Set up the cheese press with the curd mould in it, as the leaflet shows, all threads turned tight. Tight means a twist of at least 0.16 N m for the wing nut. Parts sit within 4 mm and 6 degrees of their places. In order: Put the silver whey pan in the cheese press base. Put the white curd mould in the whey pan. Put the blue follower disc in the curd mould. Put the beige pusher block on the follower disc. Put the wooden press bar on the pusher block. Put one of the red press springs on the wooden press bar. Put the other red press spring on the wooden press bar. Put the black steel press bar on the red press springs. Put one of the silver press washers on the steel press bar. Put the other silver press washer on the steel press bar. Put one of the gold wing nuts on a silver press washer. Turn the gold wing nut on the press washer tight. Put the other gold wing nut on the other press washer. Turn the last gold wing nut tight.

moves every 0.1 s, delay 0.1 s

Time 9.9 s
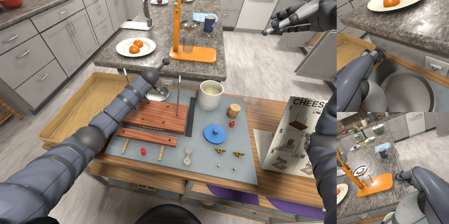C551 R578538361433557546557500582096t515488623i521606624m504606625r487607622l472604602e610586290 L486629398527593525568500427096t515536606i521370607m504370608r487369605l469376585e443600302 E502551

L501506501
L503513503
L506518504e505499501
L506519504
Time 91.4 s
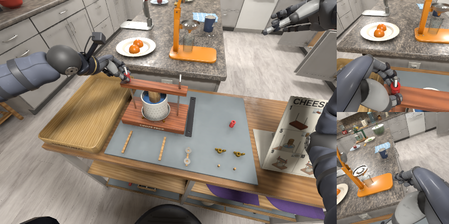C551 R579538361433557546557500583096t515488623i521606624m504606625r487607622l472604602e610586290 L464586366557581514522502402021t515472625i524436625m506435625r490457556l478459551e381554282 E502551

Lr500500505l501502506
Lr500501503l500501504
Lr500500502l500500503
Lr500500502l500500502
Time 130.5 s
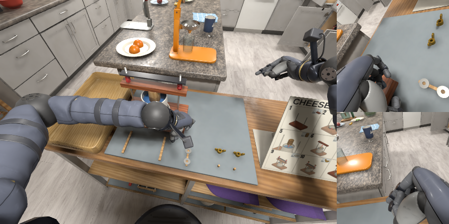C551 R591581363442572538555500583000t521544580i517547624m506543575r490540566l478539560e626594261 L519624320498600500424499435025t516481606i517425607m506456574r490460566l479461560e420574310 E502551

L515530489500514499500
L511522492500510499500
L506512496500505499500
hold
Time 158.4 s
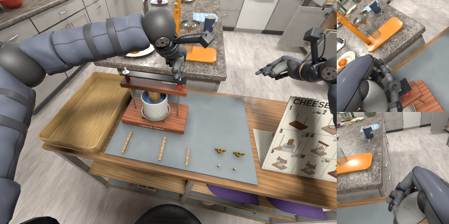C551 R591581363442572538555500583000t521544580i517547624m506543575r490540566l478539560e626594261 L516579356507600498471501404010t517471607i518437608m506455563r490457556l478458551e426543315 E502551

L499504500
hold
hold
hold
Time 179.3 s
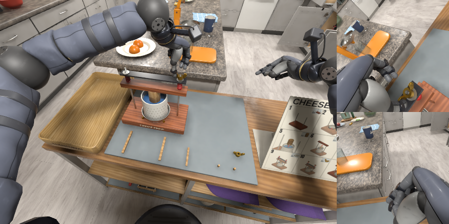C551 R591581363442572538555500583000t521544580i517547624m506543575r490540566l478539560e626594261 L515575362500600499443499418047t518486625i524425625m506424625r490460566l479461559e427545315 E502551

L513500512501497500500t496496499
L517500506t497494499
L518500500500498500500t499493499
L516500493500497500500t501493500
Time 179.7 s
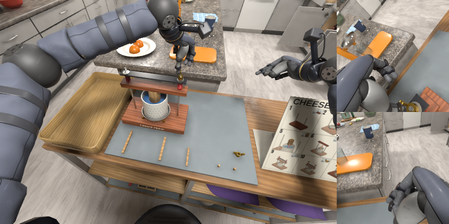C551 R591581363442572538555500583000t521544580i517547624m506543575r490540566l478539560e626594261 L521575366500600500445500416047t511487624i524425625m506424625r490460566l479461559e433544317 E502551

L513500488500497499500t503493500
L508500484500498499500t505494500
L503500481500498500500t506496500
L496500481500497500500t507500500e491495498
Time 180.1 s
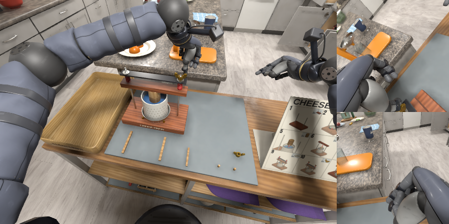C551 R591581363442572538555500583000t521544580i517547624m506543575r490540566l478539560e626594261 L525575361500600500448500414037t511477624i524425625m506424625r490460566l479461559e436544317 E502551

L489500484500497500500t506503501
L483501490500497500500t504505501
L481501496500497500500t501507501
L482500503t499507501
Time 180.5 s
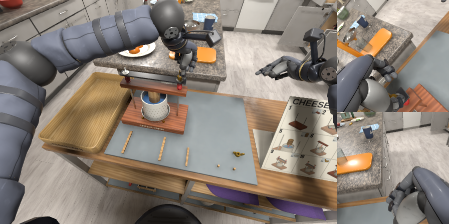C551 R591581363442572538555500583000t521544580i517547624m506543575r490540566l478539560e625594261 L520576356500600500452500412037t519477624i524425625m506424625r490460566l479461559e431543316 E502551

L484500509500498500500t497506501
L488500514500497500500t496505500
L492500517500497500500t495504500
L500500518500498500500t495501500
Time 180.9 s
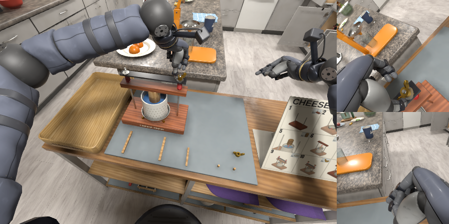C551 R591581363442572538555500583000t521544580i517547624m506543575r490540566l478539560e626594261 L514576360500600500456500410045t519485625i524425625m506424625r490460566l479461559e427543315 E502551

L506500517500498500500t495498500
L512501513500498501500t496496499
L516500508500497500500t497494499
L517500501500497500500t499493499
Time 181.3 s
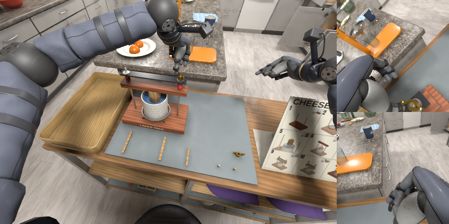C551 R591581363442572538555500583000t521544580i517547624m506543575r490540566l478539560e626594261 L518576366500600500459499409048t513488625i524425625m506424625r490460566l479461559e432543317 E502551

L517500495500498500500t501492500
L514500490501498500500t504493500
L510500485501497500500t506494500e504495500
L504500481500497500500t506497500
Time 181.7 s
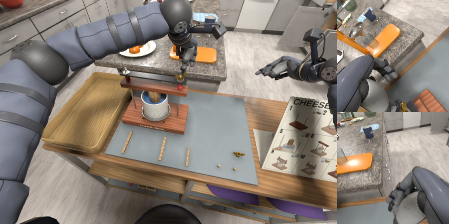C551 R591581363442572538555500583000t521544580i517547624m506543575r490540566l478539560e626594261 L524576364500600500463500407039t510479624i524425625m506424625r490460566l479461559e438543317 E502551

L498500481500498500500t506501500
L490500485500498500500t505504501
L485500489500497500500t504506501
L483500495499497500500t501507501
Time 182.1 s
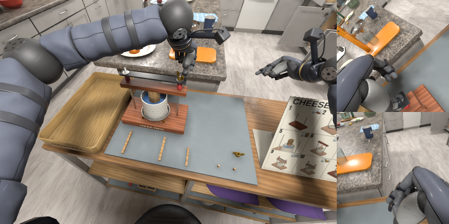C551 R591581363442572538555500583000t521544580i517547624m506543575r490540566l478539560e625594261 L521576358500600500466500406036t517475624i524425625m506424625r490460566l479461559e435542317 E502551

L483500500499498500500t499507501
L489500502500499500500t497507501
Lt496506500
Lt495504500
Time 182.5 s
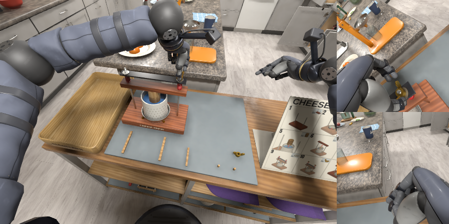C551 R591581363442572538555500583000t521544580i517547624m506543575r490540566l478539560e626594261 L516576357500600500469500405043t519482625i524425625m506424625r490460566l479461559e430542316 E502551

Lt495502500
L499500500t495501500
Lt495500500
Lt496499500
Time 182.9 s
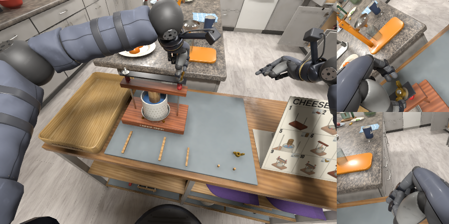C551 R591581363442572538555500583000t521544580i517547624m506543575r490540566l478539560e625594261 L516576357500600500469500405045t516485625i524425625m506424625r490460566l479461559e430542316 E502551

Lt496498500
hold
Lt497498499
hold
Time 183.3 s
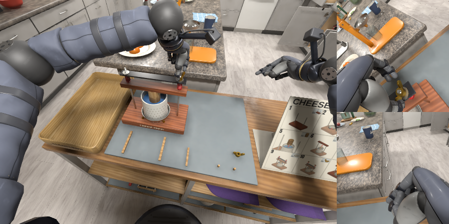C551 R591581363442572538555500583000t521544580i517547624m506543575r490540566l478539560e626594261 L516576357500600500469500405044t514484625i524425625m506424625r490460566l479461559e430542316 E502551

Lt498498499
hold
Lt499499500i500502500m500502500
L499499500t501500500i500510500m500510500
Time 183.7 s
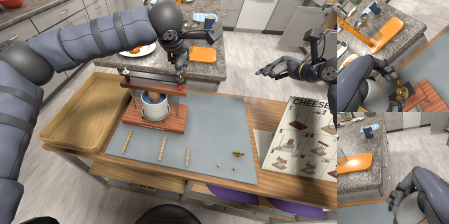C551 R591581363442572538555500583000t521544580i517547624m506543575r490540566l478539560e626594261 L516576357500600500469500405043t514483624i524425625m506424625r490460566l479461559e430542316 E502551

L498500499t501496500i500501500m500501500
L498500498t501490499i499501499m500501499r500499498l500499498
L499500498t501484497i499501499m500501498r500500497l501500497
L499500498t501484497i499505499m500504498r500500497l501499497
